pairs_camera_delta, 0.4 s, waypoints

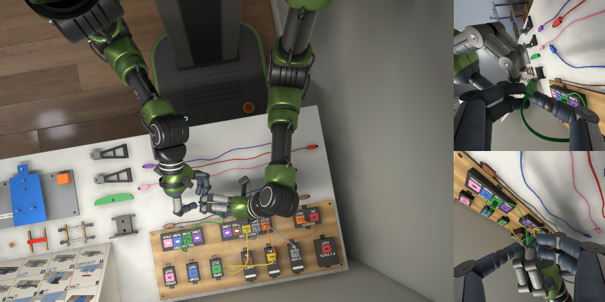R -73 132 1256, 44 54 72, 49 -81 32, 21, tips 0 -20 130, 12 18 131, -12 18 131. L -66 151 1261, -94 3 33, 31 38 87, 3, tips 0 10 129, 12 -13 131, -12 -5 129. Base. Camera 1401, 0 -8 -100

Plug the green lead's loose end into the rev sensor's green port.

R: position x=-7 y=+5 z=+0 rotation rx=+9.5 ry=+3.6 rz=-17.1 grip=+1 thumb thumb_x=+0 thumb_y=+0 thumb_z=+0 index index_x=+0 index_y=+0 index_z=+0 middle middle_x=+0 middle_y=+0 middle_z=+0 | L: position x=-1 y=-1 z=-1 rotation rx=-10.2 ry=-7.3 rz=+14.3 grip=-3 thumb thumb_x=+0 thumb_y=-3 thumb_z=-2 index index_x=+0 index_y=+5 index_z=-2 middle middle_x=+0 middle_y=+0 middle_z=+0 | base forward=+0 left=+0 turn_left=+0.0
